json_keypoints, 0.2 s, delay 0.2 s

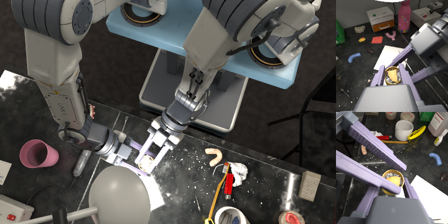R 680 -29 104, 6 69 -72, 100 -9 0, 46. L 684 -31 143, 75 -25 -61, -32 -95 0, 30. Camera 713 50 877, -25 -9 -96, -34 94 0
{"right": {"points": [672.6, -112.0, 189.7, 647.3, -25.8, 103.7, 712.7, -31.7, 103.6]}, "left": {"points": [594.1, -0.2, 217.1, 675.8, -54.4, 143.5, 691.9, -6.6, 143.4]}}

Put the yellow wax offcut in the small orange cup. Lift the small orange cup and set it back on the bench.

{"right": {"points": [629.3, -129.2, 180.2, 613.2, -41.8, 94.2, 672.4, -51.6, 94.1]}, "left": {"points": [600.2, 10.6, 236.1, 681.0, -46.1, 162.5, 698.8, 6.4, 162.4]}}
